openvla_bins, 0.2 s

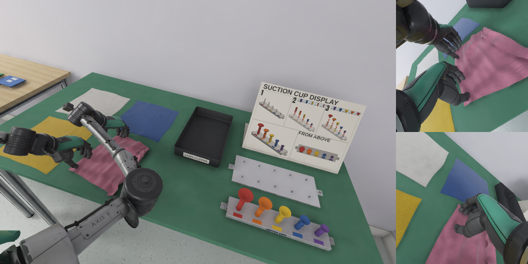R -355 21 811, -11 73 68, 47 -56 68, 35, tips 15 22 125, 21 71 126, 4 72 125, -13 72 122, -28 74 109. L -429 105 702, -10 71 70, -41 61 -68, 34, tips 15 -22 124, 21 -72 125, 4 -71 125, -12 -72 121, -27 -74 109. Base. Camera 619, 11 -74 -67

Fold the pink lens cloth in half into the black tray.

128 128 128 129 128 129 93 128 128 128 128 128 128 128 128 128 128 128 128 128 128 128 128 129 128 128 128 128 92 128 128 128 128 128 128 128 128 128 128 128 128 128 128 128 128 128 128
